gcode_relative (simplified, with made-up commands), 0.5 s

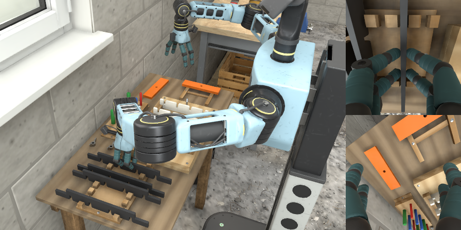R 483 -341 141, 0 0 -100, -87 50 0, 112, tips 19 -66 131, 19 66 131, -19 66 131, -19 -66 131. L 453 219 12, 0 0 -100, 0 -100 0, 6, tips 18 11 131, 19 -11 131, -19 -11 132, -19 11 131. Base. Camera 38 969 836, 27 -76 -59, -93 -36 4

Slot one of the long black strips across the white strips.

T2 G91 G1 X-0.4 Y0.1 Z14.7 A0.0 B0.0 C0.0 S0.0
T2 M100 (thumb) 0.0 -13.5 -6.9
T2 M100 (index) 0.0 18.4 -10.0
T2 M100 (middle) 0.0 15.8 -10.0
T2 M100 (ring) 0.0 -19.0 -10.2
